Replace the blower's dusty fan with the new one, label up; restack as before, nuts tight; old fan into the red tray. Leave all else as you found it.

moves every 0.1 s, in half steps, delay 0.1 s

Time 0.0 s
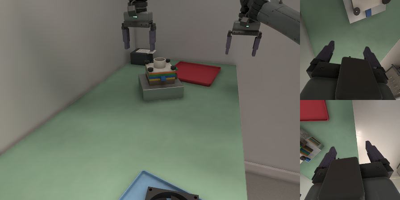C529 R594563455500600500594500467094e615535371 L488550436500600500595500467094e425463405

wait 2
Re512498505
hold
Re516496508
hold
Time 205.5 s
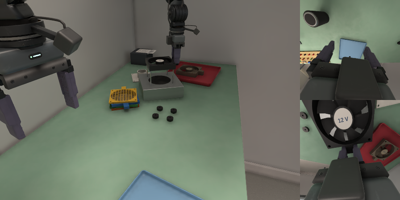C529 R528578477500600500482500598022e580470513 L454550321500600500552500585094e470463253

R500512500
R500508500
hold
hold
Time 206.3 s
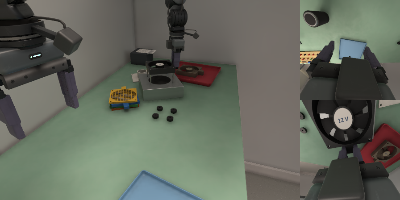C529 R528585477500600500482500598022e578474512 L454550321500600500552500585094e470463253

R500546500
R500540500
R500530500
R500518500
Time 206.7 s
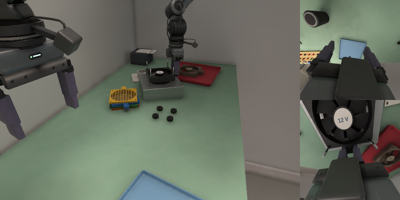C529 R528595477500600500482500598022e576479511 L454550321500600500552500585094e470463253

R500508500
hold
hold
R500500500500500500513
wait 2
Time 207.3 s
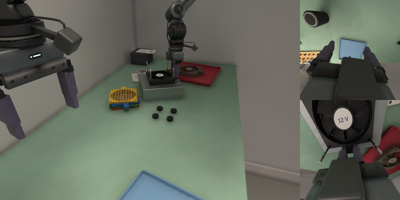C529 R528596477500600500482500598022e575480510 L454550321500600500552500585094e470463253

hold
hold
hold
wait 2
R500478500
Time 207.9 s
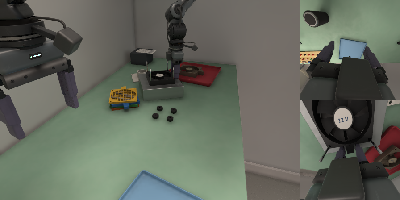C529 R528596477500600500482500598035e575480510 L454550321500600500552500585094e470463253

R498456500500494500500
R485436499500468500500
R466426494500438500500e477460506
R438440488500422500500e443464501
